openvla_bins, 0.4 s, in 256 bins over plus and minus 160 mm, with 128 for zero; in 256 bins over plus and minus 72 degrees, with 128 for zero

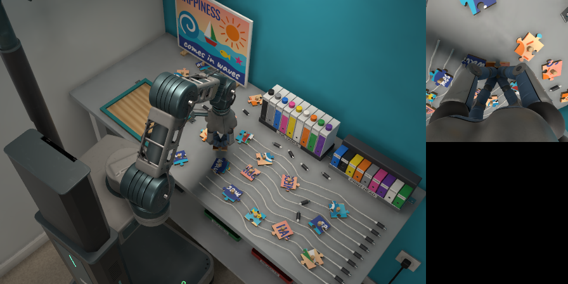R 27 -4 1552, 0 63 78, 75 -52 42, 6, tips 0 -12 157, 14 0 157, 0 13 157, -12 0 157. Base. Camera 1270, 1 -63 -77

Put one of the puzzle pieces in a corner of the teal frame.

66 71 174 128 150 155 0 128 128 128 128 128 128 128 128 128 128 128 128 128 128 128
